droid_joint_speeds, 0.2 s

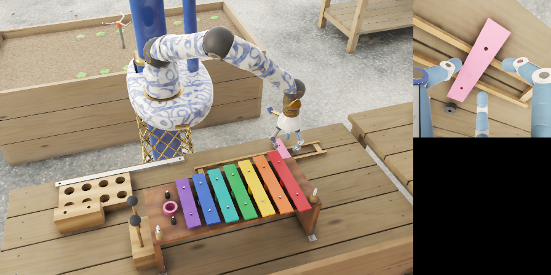R joints -26 60 41 91 -50 48 -2, 360 414 57, 0 0 -100, 0 100 0, 64, tips 0 -40 146, 34 20 147, -34 20 147. Torso joints 541. Base. Camera 1298 -126 1040, -72 17 -67, 26 97 -3

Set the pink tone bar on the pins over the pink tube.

[-0.07, 0.17, -0.12, -0.07, -0.08, -0.13, 0.03, 0.55, 0.000, 0.000, 0.000, 0.000, 0.000, 0.000, 0.000, 0.000, 0.000, 0.001, 0.000, 0.000, 0.00]
